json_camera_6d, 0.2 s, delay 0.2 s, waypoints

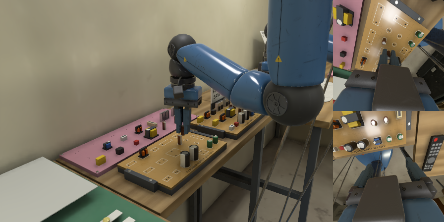R 374 -59 988, 4 94 34, 61 -29 74, 94. L 48 50 781, 3 94 33, 93 10 -35, 11. Camera 382, -4 -94 -34
{"right": {"position": [0.374, -0.059, 0.988], "rotation": [-0.788, -0.179, 0.589, 0.614, -0.285, 0.736], "gripper": 0.094}, "left": {"position": [0.048, 0.050, 0.781], "rotation": [0.359, -0.320, 0.877, 0.933, 0.096, -0.347], "gripper": 0.011}}

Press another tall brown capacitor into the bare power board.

{"right": {"position": [0.375, -0.059, 0.988], "rotation": [-0.788, -0.179, 0.589, 0.614, -0.285, 0.736], "gripper": 0.094}, "left": {"position": [0.070, 0.080, 0.794], "rotation": [0.612, -0.288, 0.736, 0.790, 0.175, -0.588], "gripper": 0.006}}
